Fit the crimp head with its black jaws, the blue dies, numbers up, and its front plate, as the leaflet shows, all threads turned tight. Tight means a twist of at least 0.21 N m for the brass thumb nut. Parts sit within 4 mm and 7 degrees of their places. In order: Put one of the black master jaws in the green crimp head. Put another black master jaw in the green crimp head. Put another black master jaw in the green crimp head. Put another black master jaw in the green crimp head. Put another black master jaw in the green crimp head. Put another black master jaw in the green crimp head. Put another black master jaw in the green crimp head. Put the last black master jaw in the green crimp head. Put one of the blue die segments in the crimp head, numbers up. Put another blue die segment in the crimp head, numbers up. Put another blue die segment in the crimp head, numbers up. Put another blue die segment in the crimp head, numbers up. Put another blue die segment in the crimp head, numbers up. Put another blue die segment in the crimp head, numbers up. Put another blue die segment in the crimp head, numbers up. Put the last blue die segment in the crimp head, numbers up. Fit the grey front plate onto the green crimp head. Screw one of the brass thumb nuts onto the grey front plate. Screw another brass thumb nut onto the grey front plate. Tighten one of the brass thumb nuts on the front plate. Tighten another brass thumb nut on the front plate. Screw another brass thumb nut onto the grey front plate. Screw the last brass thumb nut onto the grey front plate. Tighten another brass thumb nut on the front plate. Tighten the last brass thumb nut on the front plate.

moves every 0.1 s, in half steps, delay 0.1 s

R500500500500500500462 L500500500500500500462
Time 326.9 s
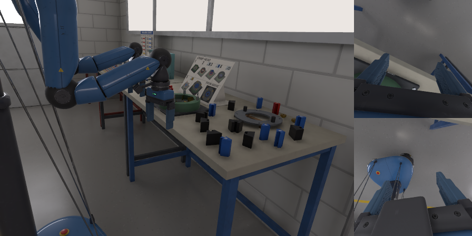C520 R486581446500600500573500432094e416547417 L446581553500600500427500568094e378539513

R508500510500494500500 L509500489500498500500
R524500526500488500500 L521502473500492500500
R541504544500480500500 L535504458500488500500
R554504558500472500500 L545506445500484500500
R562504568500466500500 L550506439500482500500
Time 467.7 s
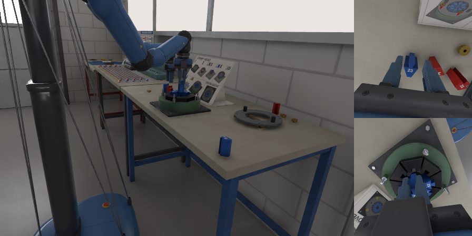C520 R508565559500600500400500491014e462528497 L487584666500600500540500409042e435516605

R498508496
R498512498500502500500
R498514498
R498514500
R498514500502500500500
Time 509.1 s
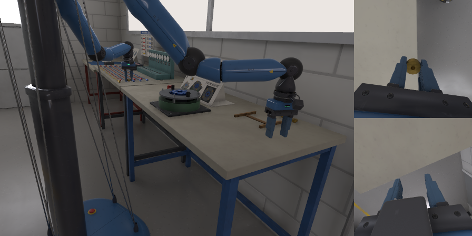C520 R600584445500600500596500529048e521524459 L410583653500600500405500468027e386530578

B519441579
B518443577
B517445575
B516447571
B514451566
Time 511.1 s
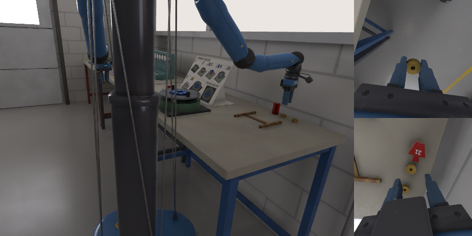C520 R650584548500600500567500575048e576524518 L380583627500600500436500423027e399530550

hold
hold
E492501
E471502
E448504
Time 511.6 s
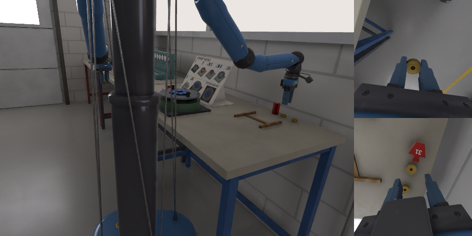C520 R650584547500600500567500575048e576524518 L380583627500600500436500423027e399530550

E437505
E448504
hold
hold
hold
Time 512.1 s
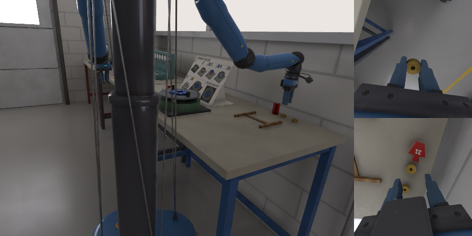C520 R650584547500600500567500575048e576524518 L380583627500600500436500423027e399530550

hold
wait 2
R499504498
R499522498
R499542498
R496556498
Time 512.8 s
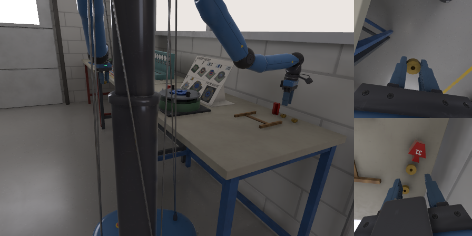C520 R650587547500600500567500575048e576524518 L380583627500600500436500423027e399530550

R496562498
R498560497
R498548497500500500470
R499526498
hold
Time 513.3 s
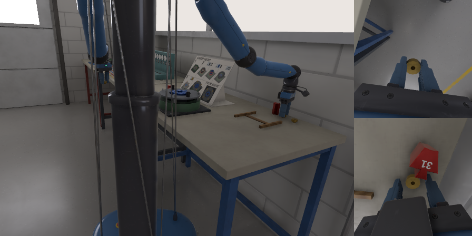C520 R649602547499600499566501575048e578522519 L380583627500600500436500423027e399530550

hold
hold
hold
R500496500 L503498498500498500500
R500474500 L519496492500490500500
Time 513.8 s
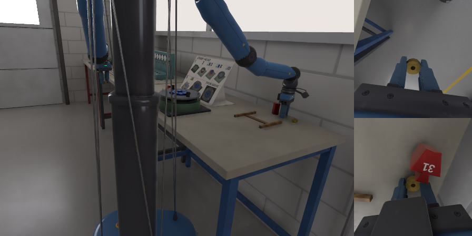C520 R649602547500600499566500575029e577522519 L380583627500600500436500423027e399530550

R497446499 L536494485500478500500
R479428497500492500500 L555492478500466500500
R453424495500482500500 L571490469500456500500
R428430493500472500500 L588490462500448500500
R407440495499464503500 L600488459499440498500
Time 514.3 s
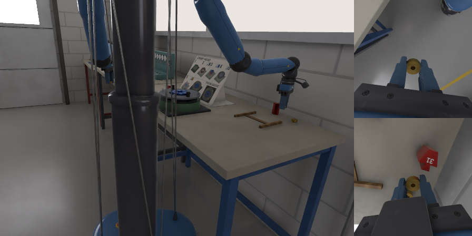C520 R642586546501600500559499581029e565532515 L395581622500600500462500407027e406536542

R390454497499458503500 L609486458499434498500
R377468501498452501500 L615486456500430500500
R374480506500450500500 L619486454500428500500
R374490510502452499500 L617486452499428498500
R376498516502452496500 L611488454499432498500
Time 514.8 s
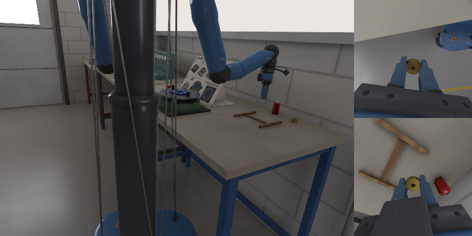C520 R610576547502600500520499598028e540544508 L426577610499600500526500403027e417540533

R378502522502450496500 L605488459499438498500
R376504528502450499500 L592488465499444498500
R378506534500450500500 L579488471499450498500
R381508542499450503500 L562492478502462499500
R384508547499450503500 L547494483502474499500
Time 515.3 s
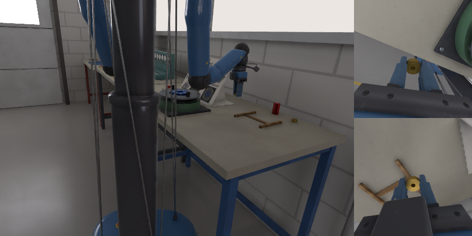C520 R573577555504600503469498595028e521547498 L453574599500600501574500433027e424541529

R385506551499450503500 L525496490501486497500
R388502556499452503500
R391500564501452502500 L500500500500498500500
R394500569501450502500
R398498574501450502500
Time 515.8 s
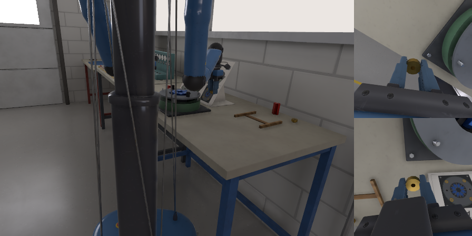C520 R546577569503600504433499574028e520547497 L456574598501600501579500438027e425541529

R401494579501450502500
R404490584501450502500
R408488586501452502500
R416488583498456501500
R428490575497460499500
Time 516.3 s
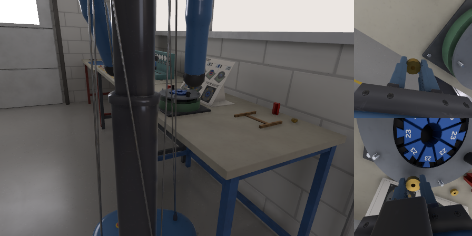C520 R520575591501600504407499536028e519545516 L457574598500600501579500438027e425541529

R446492560497468499500
R464496543497478502500
R481498522498488501500
R493498507
L499498498
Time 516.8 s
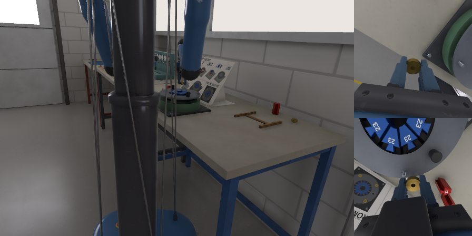C520 R509574603500600501401500515028e516541527 L456574598501600501579500438027e425541529

hold
hold
hold
B499501496
B496506484
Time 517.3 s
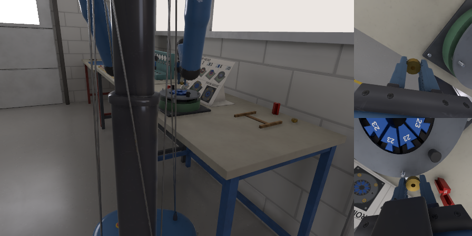C520 R509574603500600501401500515028e516541527 L457574598501600501578500438027e425541529

B491512469
B487517454
B485521443
B483525437
R499498499 B482526434
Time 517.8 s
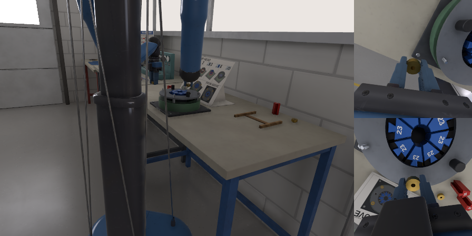C520 R521574586500600501406500533028e514541510 L469574591501600501566500424027e425541529

B483524436
B485521443
B488517454
B492512467
B496506483
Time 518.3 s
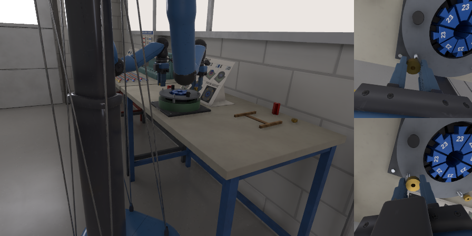C520 R530574566501600501414500551028e508541493 L479573581501600501549500413027e424541529

hold
hold
hold
hold
hold
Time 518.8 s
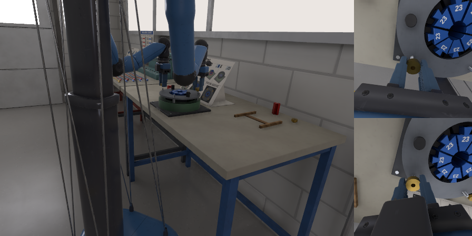C520 R531574566501600501414500552028e508541492 L480574581501600500549500413027e425541529

R499502502 L500504500
R502506504497500501500 L501510503499500502500
R504506505 L502508504
R504504505 L502504504
hold
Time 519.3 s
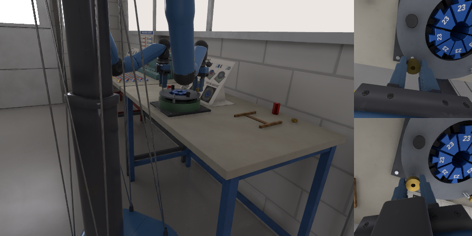C520 R531576566500600500414500552028e508541494 L481576582500600500549500413027e425541529

hold
hold
hold
hold
R500500500 L501502498
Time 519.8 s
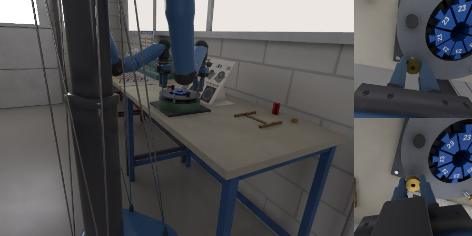C520 R531575566500600500414500552028e508541494 L480575582500600500549500413027e425541529

R501504498 L501504498
R499506497 L499506497
R499508497 L498508499
R500508500 L500508500
R500508500 L500510500
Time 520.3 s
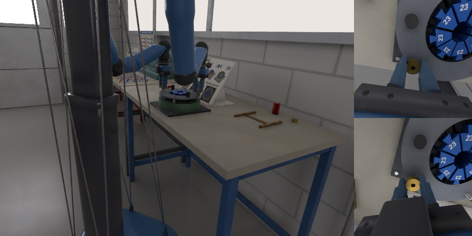C520 R531577566500600500414500552028e508541493 L480577581500600500549500413027e425541529

R500510500 L501510498
R500510500 L501510498
R500506500 L501508498
hold
hold
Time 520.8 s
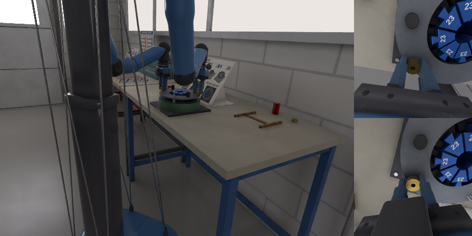C520 R531579566501600500414501552028e508541493 L480580582500600500549500413027e424541529

R498504499500550500500 L501502498500550500500
R498504499500600500500 L501502498500600500500
R498504499500614500500 L501502498498616499500
R498504499500616500500 L501502498498616499500
R498504499500618500500 L501502498500618500500
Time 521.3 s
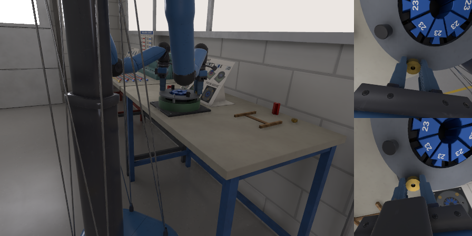C520 R531579566501600500479501598028e508541493 L480580582500600500470500405027e424541528

R498504499500616500500 L501502498500618500500
R500504500502616501500 L501502498498618499500
R499504502502618501500 L501502498498618499500
R499504502500618500500 L501502498500616500500
R499504502500618500500 L501502498500616500500
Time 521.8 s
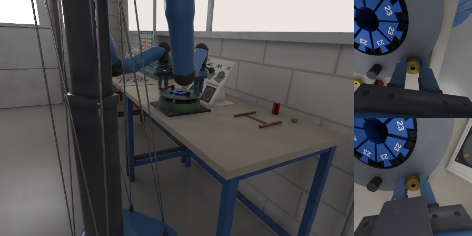C520 R531579566500600500579500562028e508541493 L480580582500600500401500485027e424541528

R499504502500618500500 L501502498500618500500
R499504502501616498500 L501502498500616500500
R499504502501616498500 L501502498500616500500
R501504503500618500500 L501502498500618500500
R501504503500618500500 L501502498500618500500
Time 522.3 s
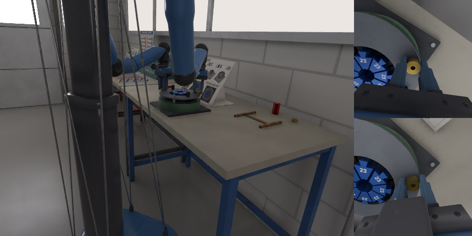C520 R531579566500600499590500456028e508541493 L480580582500600500444500583027e424541528

R502504501501616498500 L503502499500616500500
R502504501501616498500 L501502498500616500500
R502504501500618500500 L501502498500616500500
R502504501500618500500 L501502498500616500500
R502504501501616498500 L501502498500616500500
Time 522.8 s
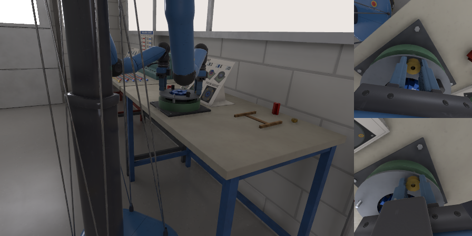C520 R531579566500600499500499400028e508541493 L480580582500600500549500587027e424541528

R502504501501616498500 L501502498500618500500
R502504501500618500500 L501502498500618500500
R502504501500618500500 L501502498500616500500
R501504498501618498500 L501502498500616500500
R501504498501618498500 L501502498500616500500
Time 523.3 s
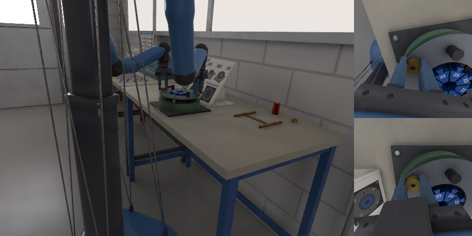C520 R531579566500600500410500456028e508541493 L480580582500600500600500493027e424541529

R501504498500608500510 L501502498500608500511
R501504498500568500500 L501502498500568500500
L501502498500524500500
hold
R500500500
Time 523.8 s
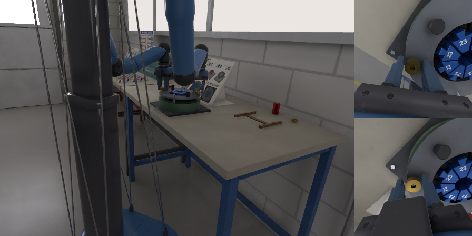C520 R531580566500600500400500507038e508541492 L480580581500600500583500444038e424541528

hold
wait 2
R500498500500452500500 L500500500500450500500
R500500500500402500500 L500500500500402500500
R500500500500386500500 L500500500500388500500
R498500499500386500500 L500500500500386500500
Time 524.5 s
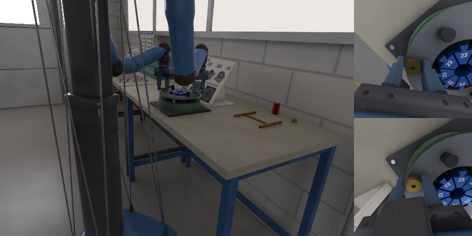C520 R531580566500600500408500460038e508541492 L480580581500600500599500489038e424541528

R498500499500386500500 L500500500500384500500
R500500500500386500500 L500498500500384500500
R500498500500384500500 L501498498500386500500
R500498500499384502500 L501500498500386500500
R501500498499386502500 L500500500500386500500
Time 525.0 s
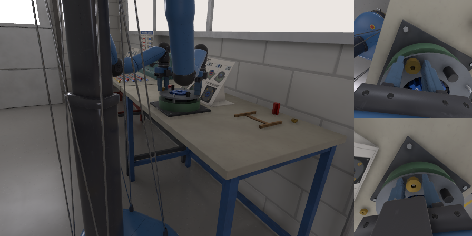C520 R531580566500600500495500400038e508541492 L480580581500600500554500584038e424541528

R501500498500386500500 L500500500500384500500
R500500500500386500500 L500500500500384500500
R500500500500386500500 L498500499500386500500
R500500500500384500500 L498498499500386500500
R498500499500384500500 L500498500500386500500
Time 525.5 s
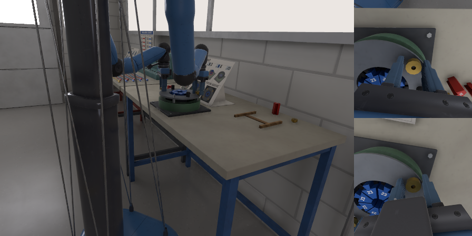C520 R531580566500600500587500450038e508541492 L480580581500600500449500586038e424541528

R498498499500386500500 L500500500498386499500
R500498500500386500500 L500500500498384499500
R500500500500384500500 L500500500500384500500
R500500500500384500500 L500500500500386500500
R500500500500386500500 L500500500500386500500
